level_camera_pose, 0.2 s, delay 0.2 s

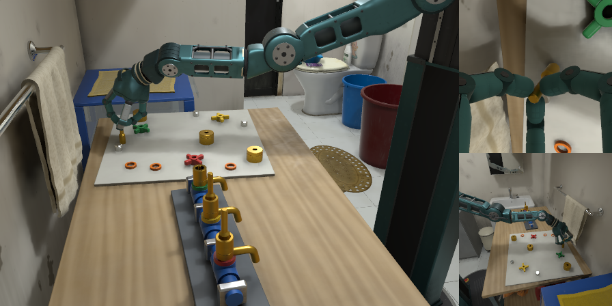R -292 443 1014, -41 91 3, 85 39 -35, 8, tips 0 -11 137, 12 7 137, -11 6 137. Base. Camera 504, 0 46 89, 100 0 0
R427611503459591503585539465008t500500500i500500500m500500500 B500500500

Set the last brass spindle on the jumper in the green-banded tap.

R427609503460591503585539465000t500505495i490494492m509495492
